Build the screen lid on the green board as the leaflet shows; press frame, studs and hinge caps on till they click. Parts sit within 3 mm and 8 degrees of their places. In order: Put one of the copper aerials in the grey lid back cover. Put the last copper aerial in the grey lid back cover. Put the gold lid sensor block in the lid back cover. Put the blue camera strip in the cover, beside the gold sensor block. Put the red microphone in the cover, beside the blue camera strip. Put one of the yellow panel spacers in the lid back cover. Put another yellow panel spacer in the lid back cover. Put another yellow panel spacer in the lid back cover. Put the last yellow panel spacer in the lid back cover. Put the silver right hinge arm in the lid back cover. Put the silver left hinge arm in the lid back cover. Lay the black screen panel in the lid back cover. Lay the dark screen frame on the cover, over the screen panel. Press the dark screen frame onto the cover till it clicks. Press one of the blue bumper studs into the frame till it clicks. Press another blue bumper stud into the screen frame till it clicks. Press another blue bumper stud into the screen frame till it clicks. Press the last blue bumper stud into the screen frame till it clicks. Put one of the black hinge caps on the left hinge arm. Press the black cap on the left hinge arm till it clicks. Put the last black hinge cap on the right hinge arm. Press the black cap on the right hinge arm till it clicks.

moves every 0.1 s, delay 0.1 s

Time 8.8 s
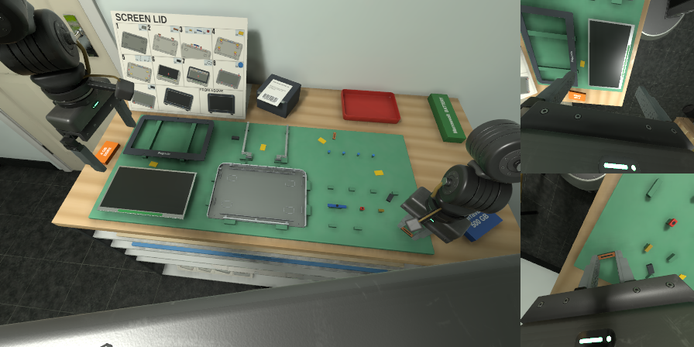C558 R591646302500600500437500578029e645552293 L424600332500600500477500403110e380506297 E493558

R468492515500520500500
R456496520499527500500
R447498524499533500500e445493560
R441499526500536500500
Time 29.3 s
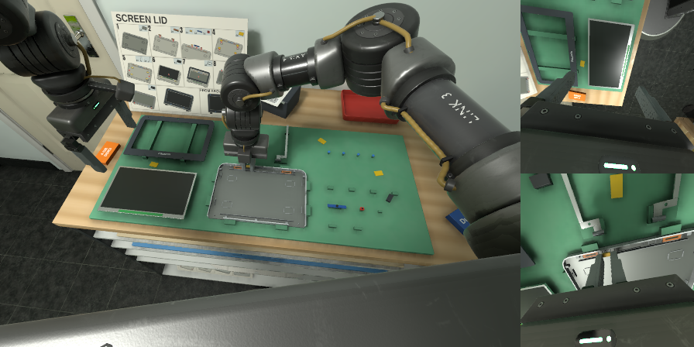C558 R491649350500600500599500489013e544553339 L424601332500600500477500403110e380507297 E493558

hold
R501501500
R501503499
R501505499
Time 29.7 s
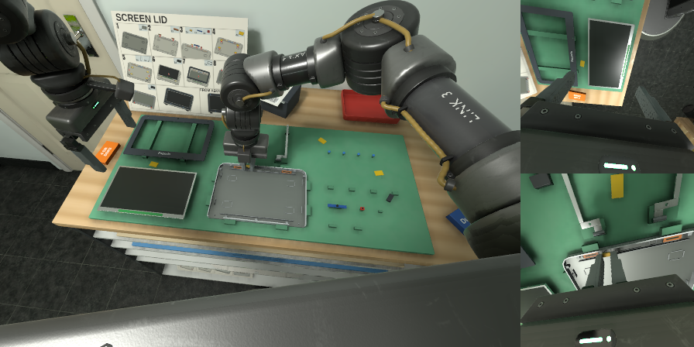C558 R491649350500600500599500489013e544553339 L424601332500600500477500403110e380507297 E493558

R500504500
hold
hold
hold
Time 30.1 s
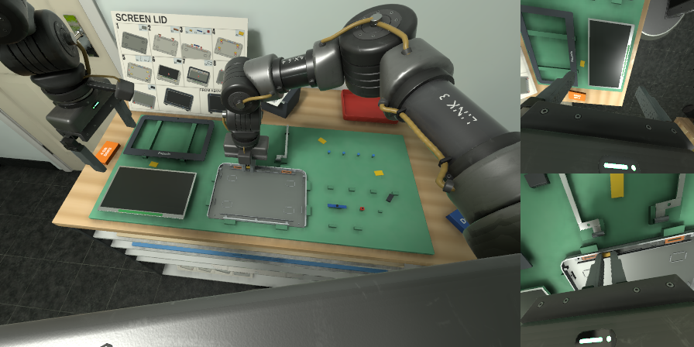C558 R491651350500600500599500489013e544554339 L424601332500600500477500403110e380507297 E493558

R500500500500500500510
R500500500500500500505
hold
hold
hold
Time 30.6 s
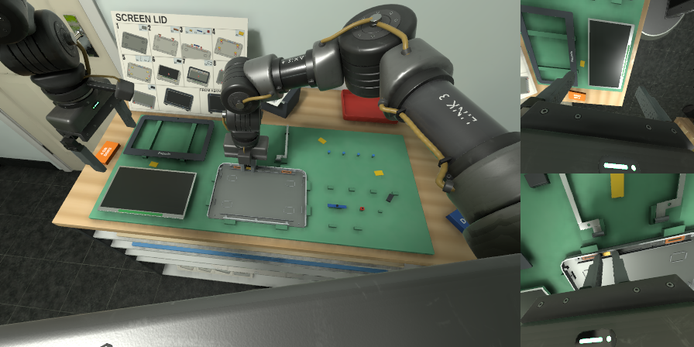C558 R491651350500600500599500489018e544554339 L424601332500600500477500403110e380507297 E493558

hold
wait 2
R500493500
R501487499500500500540
R505484498500500500540
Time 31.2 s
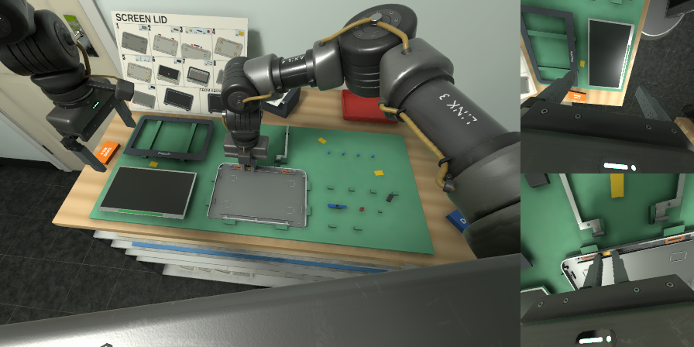C558 R491650350500600500599500489018e544553339 L424601332500600500477500403110e380507297 E493558

R510486495500500500540
R518489491500500500533
R526492486
R537495481e537493504
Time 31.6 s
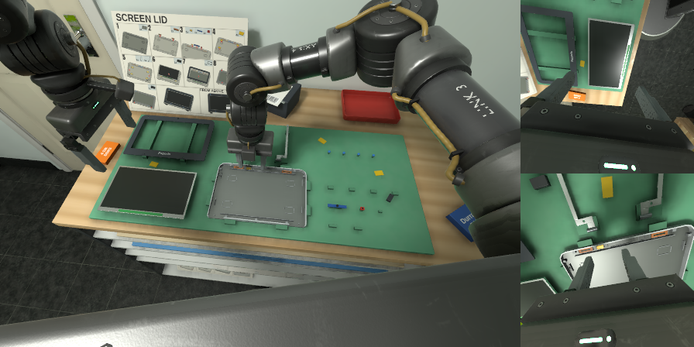C558 R495644348500600500599500489058e550549340 L424601332500600500477500403110e380507297 E493558

R545498477e544495503
R551500474e548498500
R554500472e549498497
R555500472
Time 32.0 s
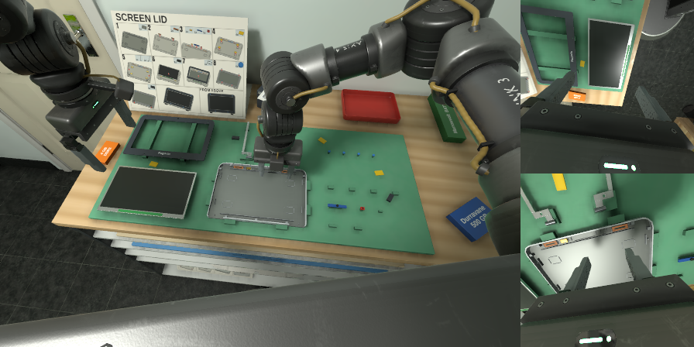C558 R513642339500600501599500489063e567547341 L424600332500600500477500403110e380506296 E493558

R554500472
R552501473
R548501475
R541506478
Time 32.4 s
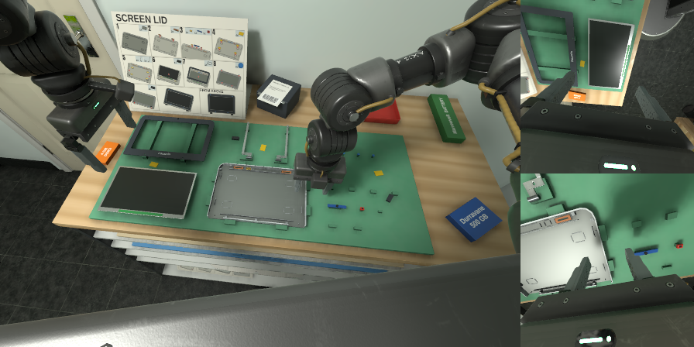C558 R535643327500600501599500489063e589547338 L424601332500600500477500403110e380507297 E493558

R532511483
R521511489
R513509493
hold
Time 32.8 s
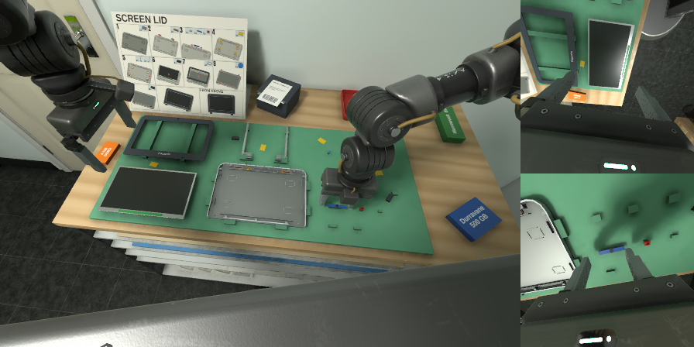C558 R549646319500600500599500489063e602551333 L424601332500600500477500403110e379507297 E493558

R501501499
hold
hold
R500505500
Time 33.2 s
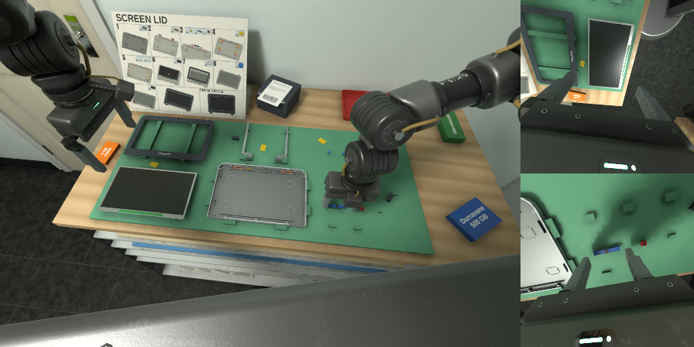C558 R551647318500600500599500489063e604552332 L424601332500600500477500403110e380507297 E493558

R501510500
R501509500
R500506500
hold
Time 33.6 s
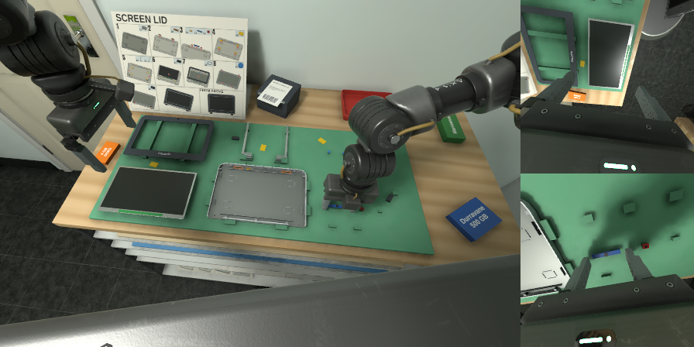C558 R551651318500600500599500489063e604555332 L424601332500600500477500403110e380507297 E493558

hold
hold
R500500500500501500483
hold
hold
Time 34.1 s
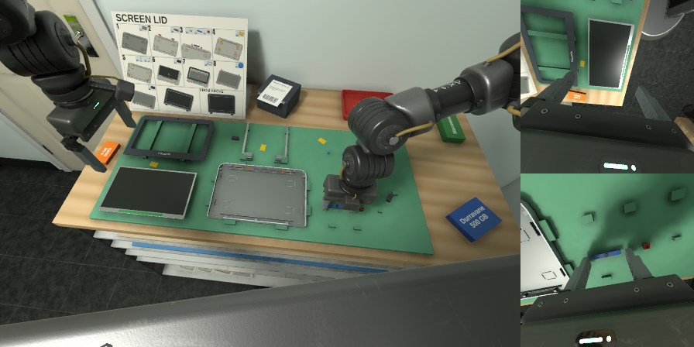C558 R551651318500600500599500488063e604555332 L424601332500600500477500403110e380507297 E493558

hold
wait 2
R500500500500499500495
hold
hold
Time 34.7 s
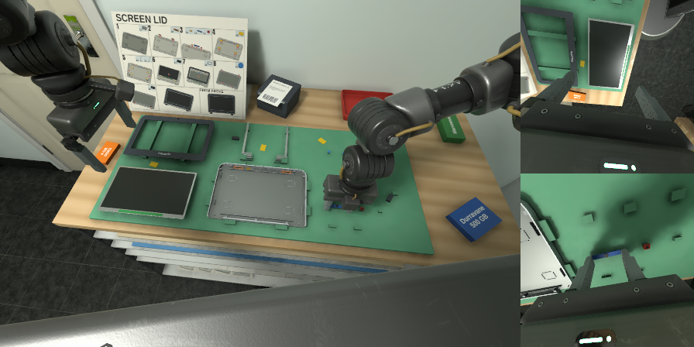C558 R551651318500600500599500489049e604555332 L424601332500600500477500403110e380507297 E493558

R500493500e499492501
R499486500e498485502
R496484502
R491485505
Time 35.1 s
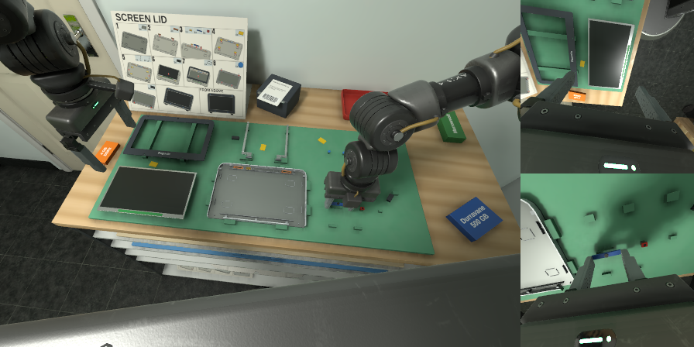C558 R551647319500600500599500489049e603552332 L424601332500600500477500403110e380507297 E493558

R481488511
R472492517
R462496523
R453498528
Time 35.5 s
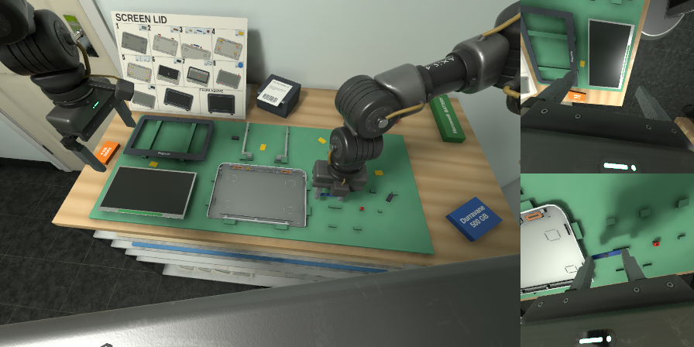C558 R542643324500600500599500489049e596548335 L424600332500600500477500403110e380507297 E493558

R448500531
R447500532e451497510
R447500532
R450501530
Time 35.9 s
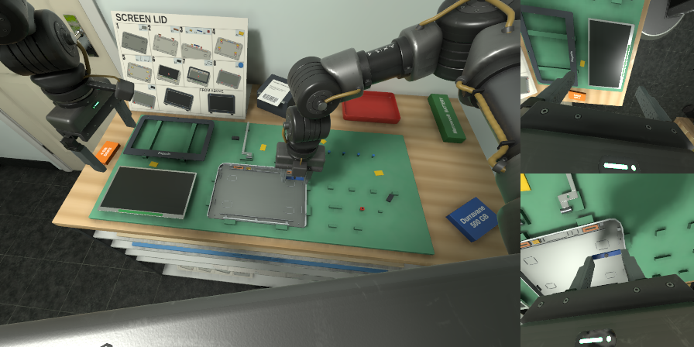C558 R520643338501600500599499489049e577547340 L424601332500600500477500403110e380507297 E493558

R458508525
R467515520
R479515513
R488511508
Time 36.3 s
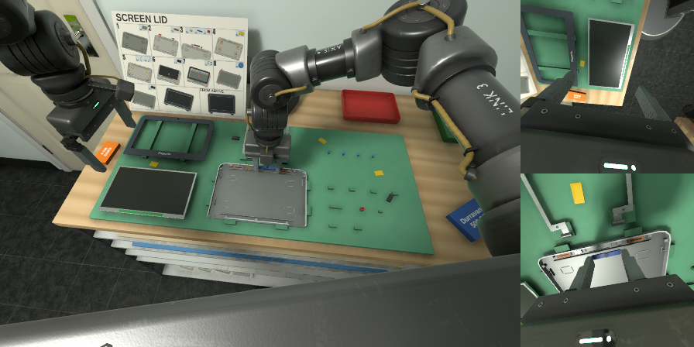C558 R503647348501600499599499489049e559550341 L424601332500600500477500403110e380507297 E493558

R495506504
hold
hold
hold
hold
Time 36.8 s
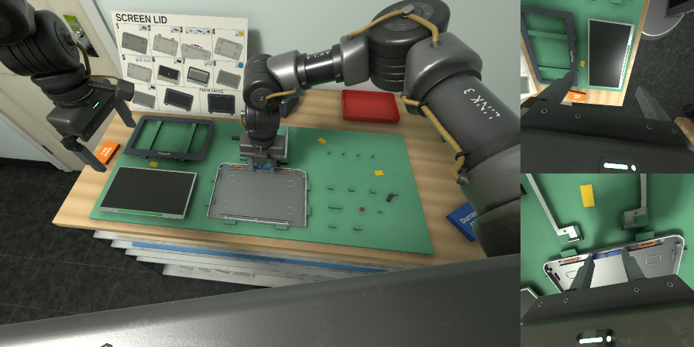C558 R501649349500600500599500489049e554552341 L424601332500600500477500403110e380507297 E493558

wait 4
R500502499
R500504498
R500504498
R500503499
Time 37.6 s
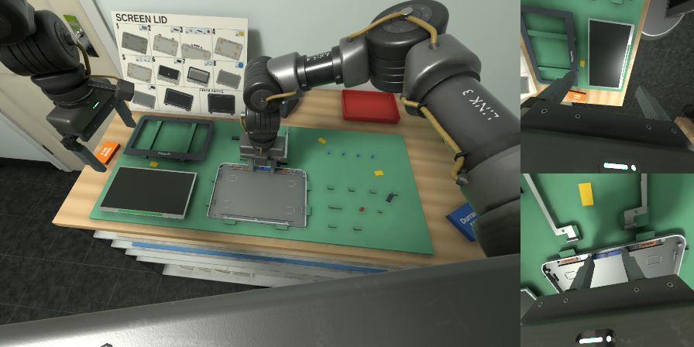C558 R501650349500600500599500489049e554553341 L424601332500600500477500403110e380507297 E493558

R500502500
hold
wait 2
R500500500500501500510
R500500500500501500505
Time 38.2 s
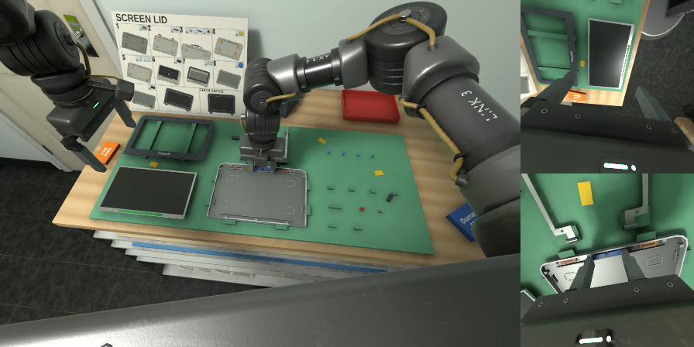C558 R501651349500600500599500489049e554554341 L424601332500600500477500403110e380507297 E493558

hold
hold
hold
hold
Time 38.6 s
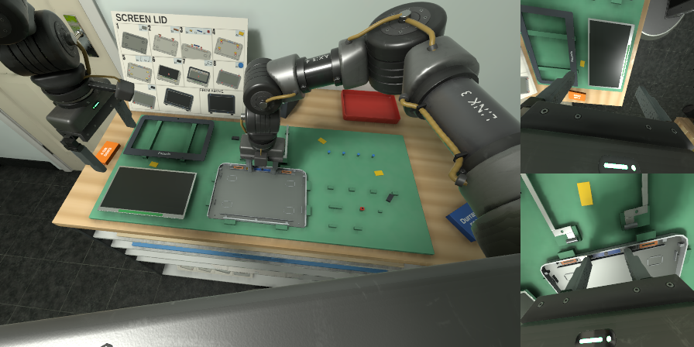C558 R501651349500600500599500488059e554554341 L424601332500600500477500403110e380507297 E493558

hold
hold
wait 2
R500493500
R501486499500500500468
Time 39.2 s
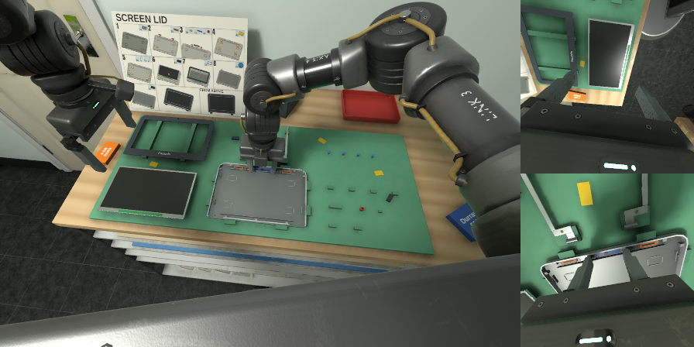C558 R501651349500600500599500488054e554554341 L424601332500600500477500403110e380507297 E493558

R505484497
R510486495
R520489491
R531492486
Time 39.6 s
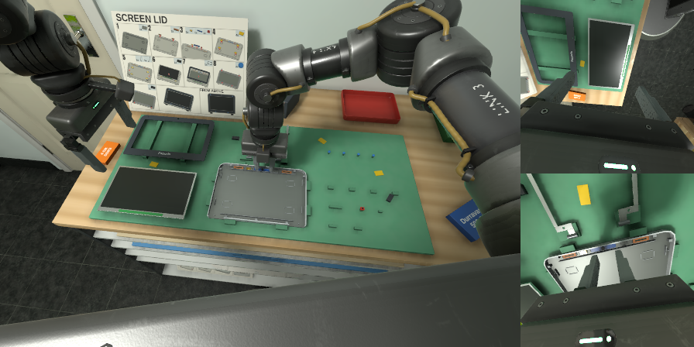C558 R503645348500600500599500488023e557550341 L424601332500600500477500403110e380507297 E493558

R542496480499499500500e542494500
R550498476e548494497
R556500473e552497493
R558500472
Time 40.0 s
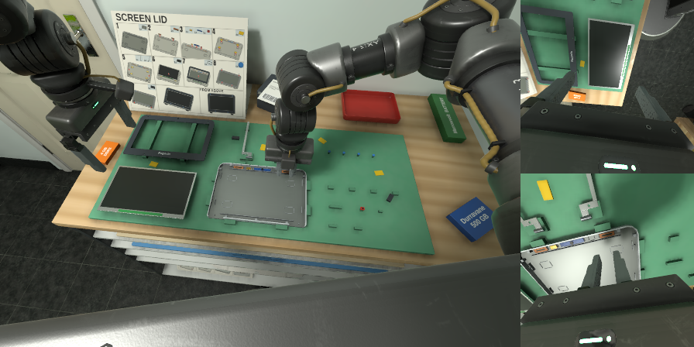C558 R520643340500600500599500489022e574547340 L424601332500600500477500403110e380507296 E493558

R558500472
R558500473500499500500
R557500473
R554501473
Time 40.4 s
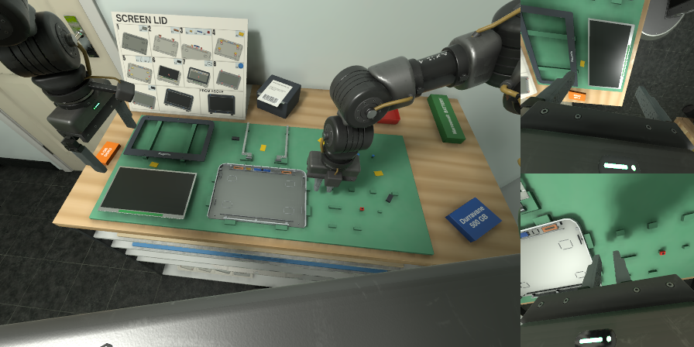C558 R544643328500600500599500489022e598548334 L424601332500600500477500403110e380507297 E493558

R545505478e544504475
R536509482e534504478
R524510489
R514509494
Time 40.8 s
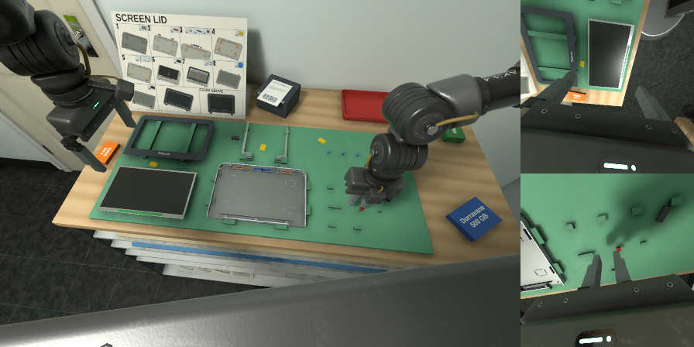C558 R564644318500600500599500490022e618549324 L424600332500600500477500403110e379506297 E493558

R506505497
hold
R500500500
hold
R500501500
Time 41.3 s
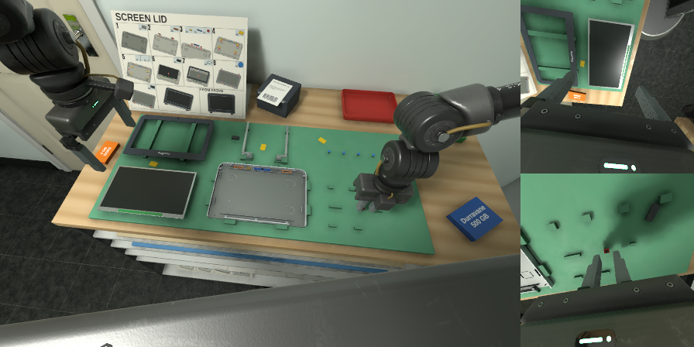C558 R568647316500600500599500490022e622550321 L424600332500600500477500403110e380506296 E493558

R500505500
R500509500
R500508500
R500506500
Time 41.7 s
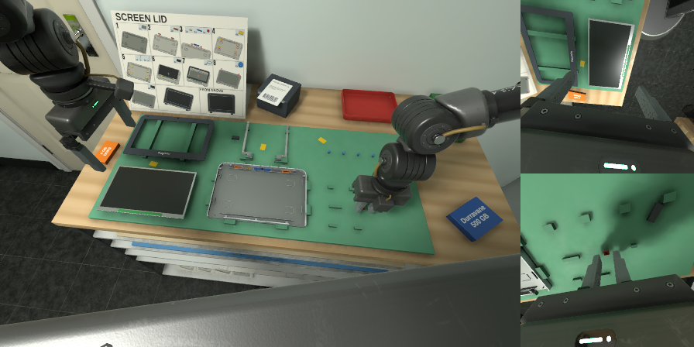C558 R568649316500600500599500490022e621552321 L424600332500600500477500403110e380506296 E493558

hold
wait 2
R500500500500500500486
hold
hold
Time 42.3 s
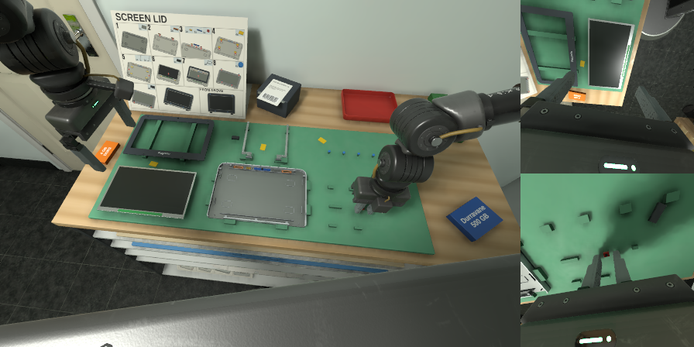C558 R568650316500600500599500490022e621553321 L424600332500600500477500403110e380506296 E493558

hold
hold
R500499500500500500497
hold
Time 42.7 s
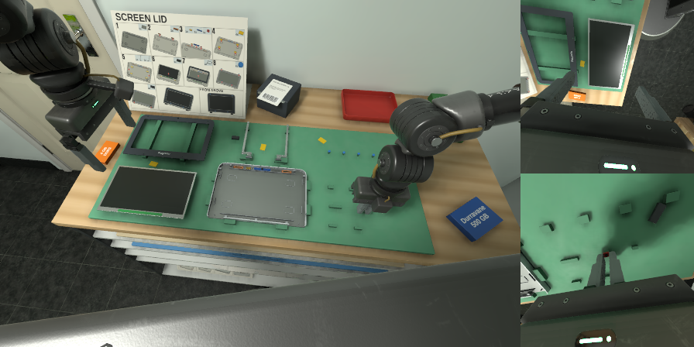C558 R568650316500600500599500490009e621553321 L424600332500600500477500403110e380506296 E493558

R500500500
hold
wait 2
R500493500
R499486500
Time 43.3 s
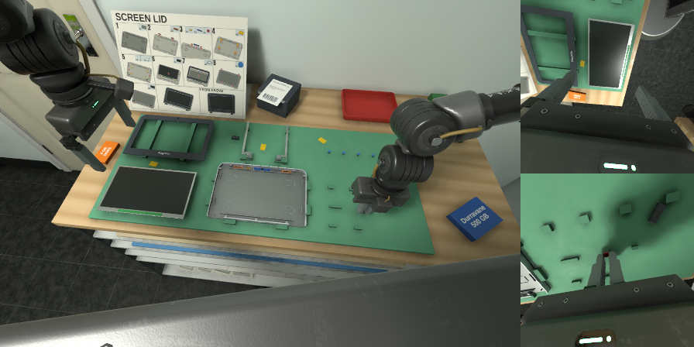C558 R568650316500600500599500490009e621553321 L424600332500600500477500403110e380506296 E493558

R496485501
R492487504
R484489509
R475491514
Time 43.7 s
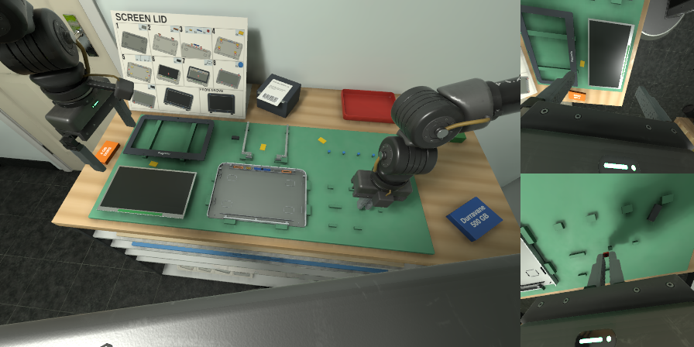C558 R565644318500600500599500490009e620549322 L424600332500600500477500403110e380506297 E493558

R465495519
R458499523
R453500526500501500500e453498523
R449500527e449495522
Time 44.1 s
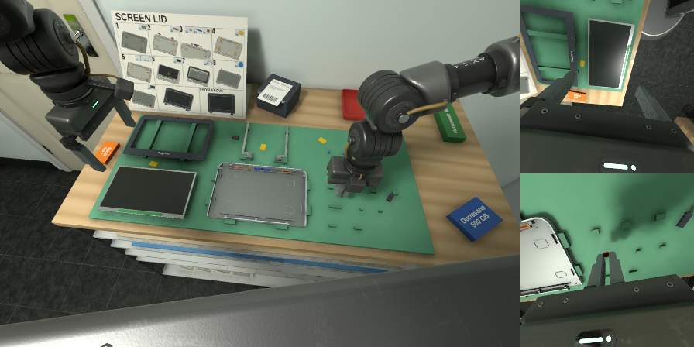C558 R550642326500600500599500490009e607547331 L424600332500600500477500403110e380506296 E493558

R448500528
R449500528
R451500526
R455501524
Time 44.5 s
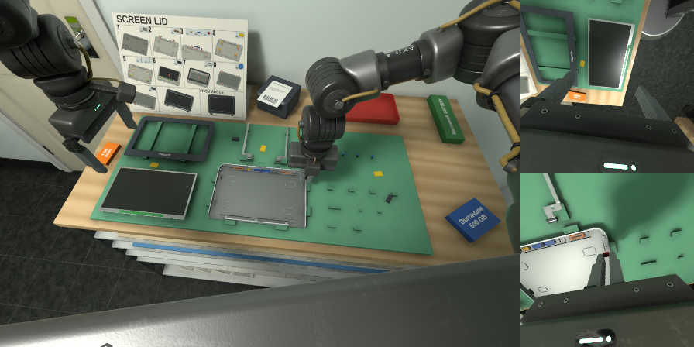C558 R528644339500600499599500489009e585548339 L424602332500600500477500403110e380507297 E493558

R463509520
R471516516
R481515511
R489510507
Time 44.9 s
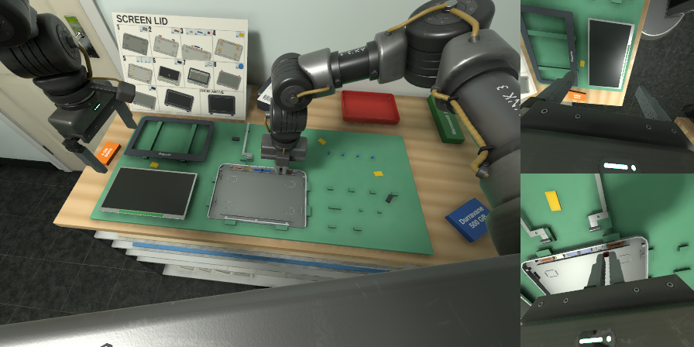C558 R513648347500600499599500489009e568551341 L424602332500600500477500403110e380507297 E493558

R496504503
R499501500
hold
hold
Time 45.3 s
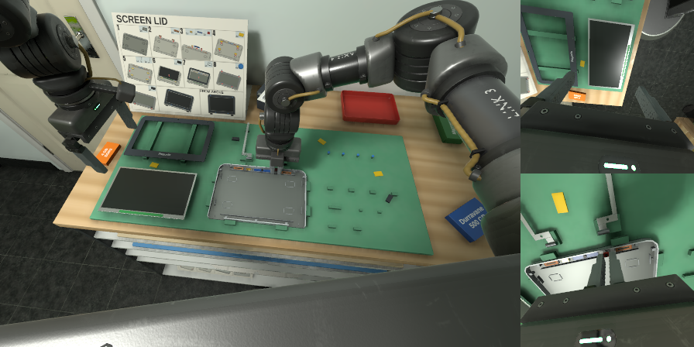C558 R511650348500600500599500489009e565553341 L424602332500600500477500403110e380507297 E493558

R500502500
R500504500
R500504500
R501503500
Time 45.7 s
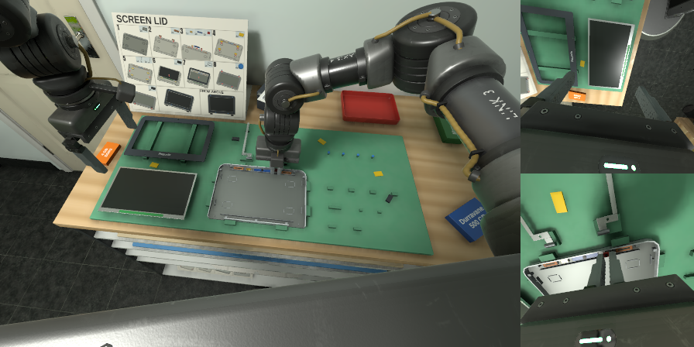C558 R511651348500600500599500489009e565554341 L424602332500600500477500403110e380507297 E493558

R501502499
R500501499
hold
hold
hold
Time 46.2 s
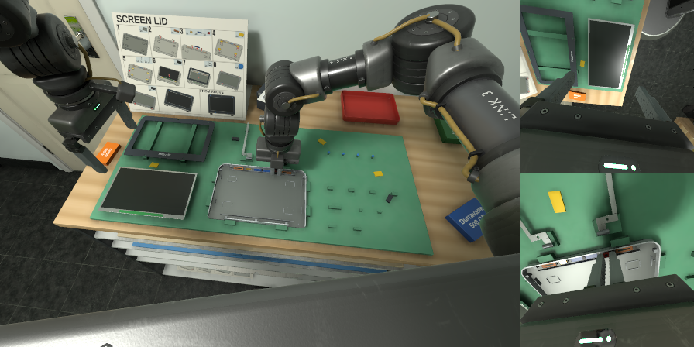C558 R511652348500600500599500489009e565554341 L424602332500600500477500403110e380507297 E493558

R500500500500500500506
hold
hold
hold
hold
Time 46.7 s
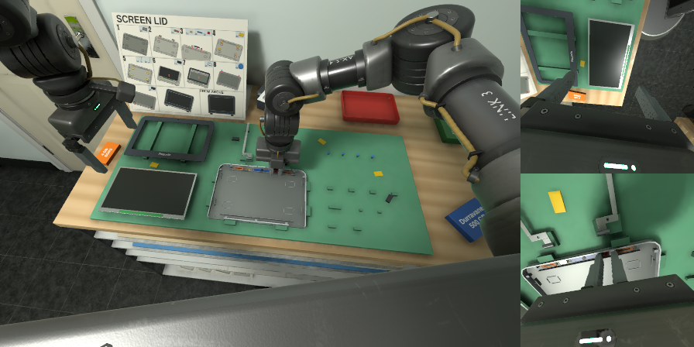C558 R511652348500600500599500489015e564554341 L424602332500600500477500403110e380507297 E493558

hold
R500493500
R501486500500501500521
R504485503500502500500
R507487506500503500500
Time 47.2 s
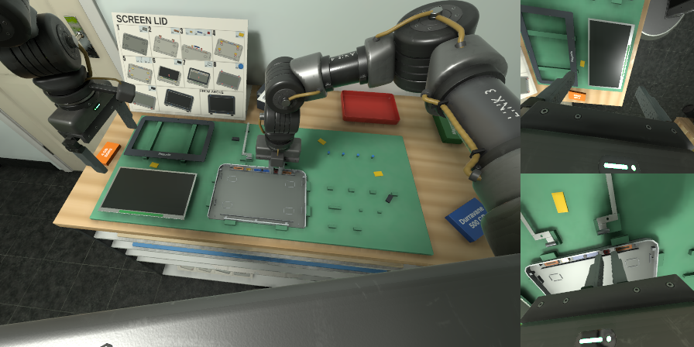C558 R511649348500600500599500488015e565553341 L424602332500600500477500403110e380507297 E493558

R514489511500507500500
R521491516500511500500
R529495523500514500500
R536498529500517500500
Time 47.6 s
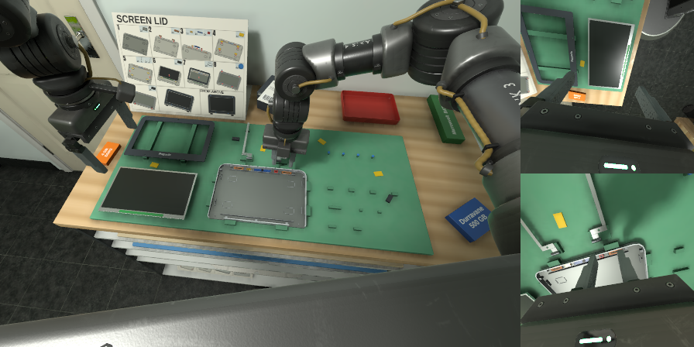C558 R517644352500600500598500478036e571549341 L424602332500600500477500403110e380507297 E493558

R541500533500520500500
R543500535500521500500
R542500534500521500500
R539501531500519500500
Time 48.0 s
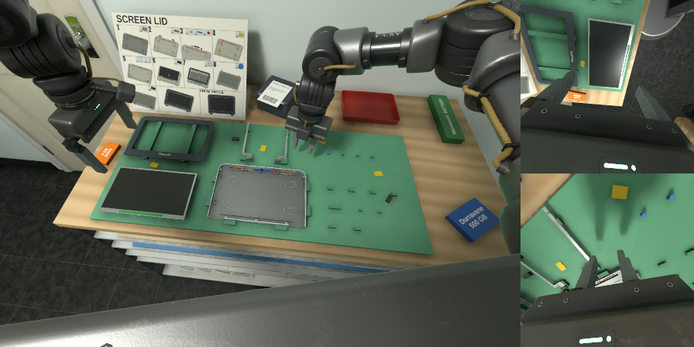C558 R533644365500600500588500452036e582550339 L424602332500600500477500403110e380507297 E493558

R532508525500516500500e509503499
R524515520500512499500
R516514514501508499500
R510509508501505500500
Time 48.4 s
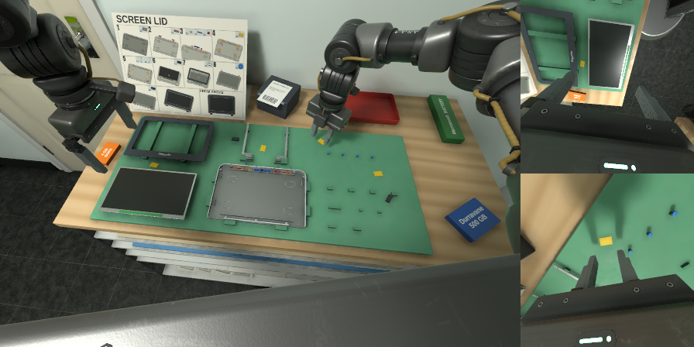C558 R547647377500600499574499433036e586552338 L424602332500600500477500403110e379507297 E493558

R505504504
hold
hold
hold
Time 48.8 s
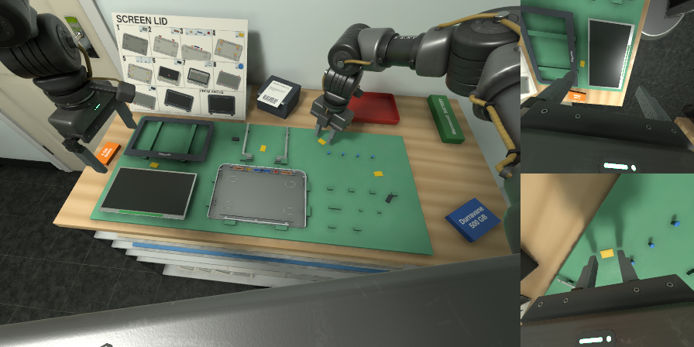C558 R550650379500600500571500429036e587553338 L424602332500600500477500403110e380507297 E493558

hold
hold
R500506500
R500512500
R500512499
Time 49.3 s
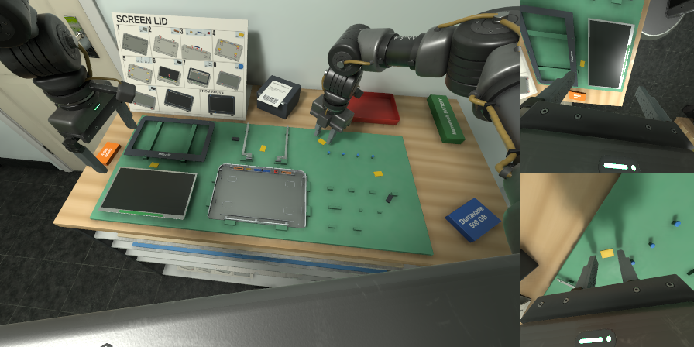C558 R550650379500600500571500429036e586554338 L424602332500600500477500403110e380507297 E493558

R500507500
R500503500
hold
hold
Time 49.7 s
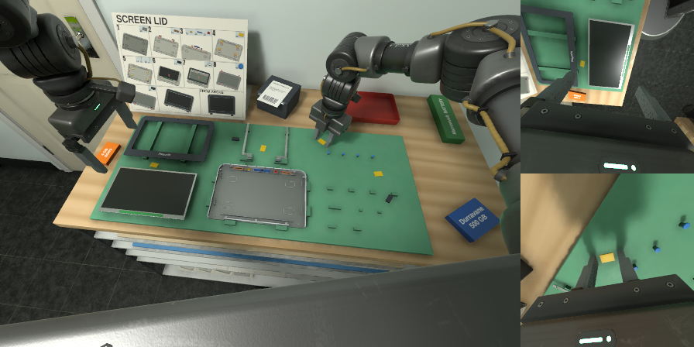C558 R550654379500600500571500430036e586556338 L424602332500600500477500403110e380507297 E493558

R500500500500500500484
R500500500
hold
hold
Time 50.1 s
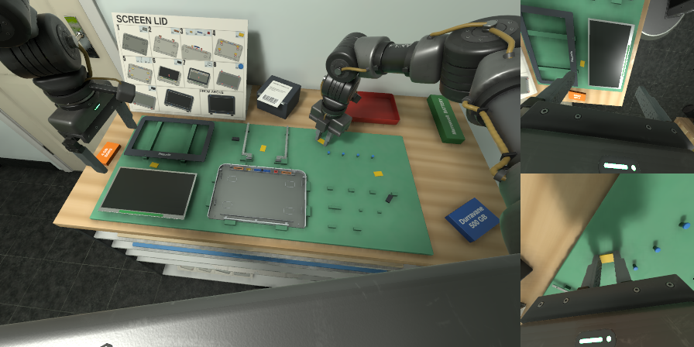C558 R550654379500600500571500430023e586556338 L424602332500600500477500403110e380507297 E493558

hold
R500500500500500500495
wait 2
R500489499
R500479499
R497478496500498500500
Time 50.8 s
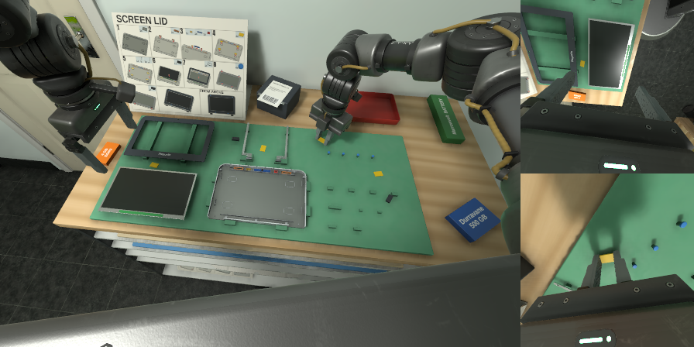C558 R550651379500600500571500430023e586556338 L424602332500600500477500403110e380507297 E493558

R493483490500495500500
R486487480500491500500
R479491471499487500500
R472495460499481500500
